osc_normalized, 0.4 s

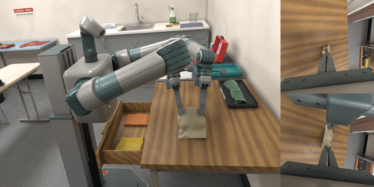R 482 -68 929, 17 -41 -90, 0 -91 41, 5. L 581 -68 930, -9 -41 -91, 0 -91 41, 4. Base. Camera 471 -1057 1497, -16 89 -42, 99 14 -9

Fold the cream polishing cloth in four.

[-0.006, 0.166, -0.166, -0.123, -0.008, 0.002, 0.97, -0.001, 0.170, -0.169, -0.130, 0.001, 0.000, 0.96, 0.000, 0.000, 0.000]
